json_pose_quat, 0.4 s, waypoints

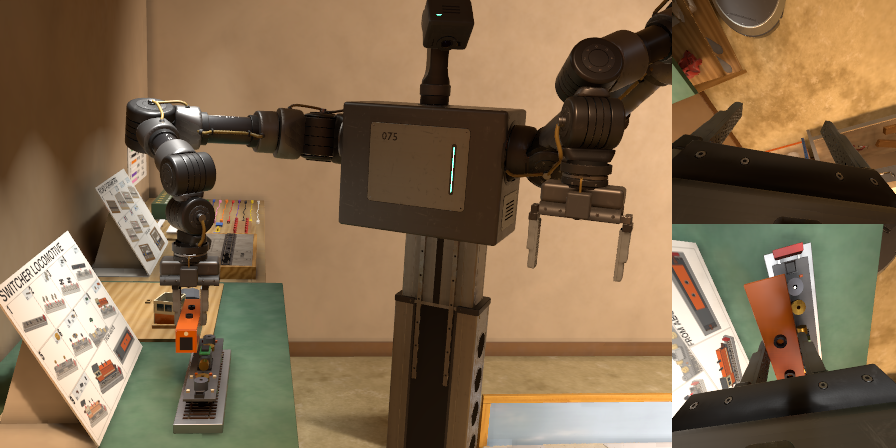R 453 -329 132, -1 0 -100, -55 83 0, 38. L 440 366 349, 0 0 -100, 0 100 0, 110. Base. Camera 1477 489 605, -88 -44 -21, -45 89 4
{"right": {"position": [0.453, -0.329, 0.132], "rotation": [0.003, 0.288, -0.958, -0.001], "gripper": 0.038}, "left": {"position": [0.440, 0.366, 0.349], "rotation": [0.000, 0.000, -1.000, 0.000], "gripper": 0.110}, "base": [0.000, 0.000, 0.000]}

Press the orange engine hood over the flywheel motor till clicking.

{"right": {"position": [0.449, -0.323, 0.132], "rotation": [0.000, 0.283, -0.959, 0.002], "gripper": 0.026}, "left": {"position": [0.439, 0.366, 0.349]}}
